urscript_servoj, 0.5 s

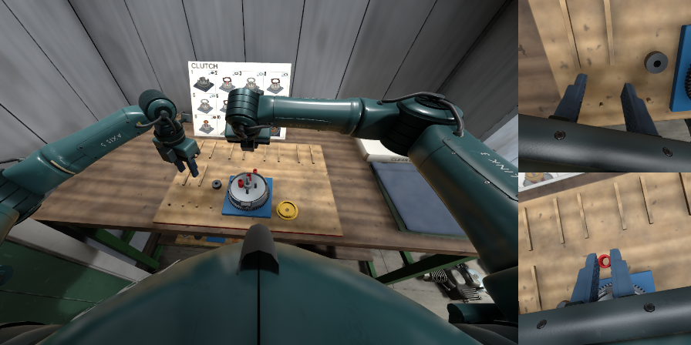R joints 86 10 -89 93 -126 88 88, 526 23 152, 54 -4 -84, -7 -100 0, 15. L joints 64 45 -63 101 -106 101 26, 468 220 96, 0 -1 -100, -41 -91 1, 42. Torso joints 371. Base. Head 0 49. Camera 107 0 496, 66 0 -75, 0 -100 0
servoj([1.5085, 0.1813, -1.5598, 1.6295, -2.1979, 1.5442, 1.5295]) # right
rq_move(221) # right
servoj([1.1118, 0.7858, -1.0914, 1.7611, -1.8581, 1.7552, 0.4480]) # left
rq_move(158) # left
set_torso([0.371])
set_base([0.000, 0.000, 0.0000])
set_head([-0.0016, 0.8513])

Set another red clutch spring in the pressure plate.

servoj([1.5128, 0.1415, -1.5690, 1.9694, -2.1655, 1.7598, 1.8480]) # right
rq_move(232) # right
servoj([1.1128, 0.7853, -1.0914, 1.7608, -1.8578, 1.7561, 0.4481]) # left
set_base([0.000, 0.000, -0.0001])
set_head([-0.0004, 0.8510])
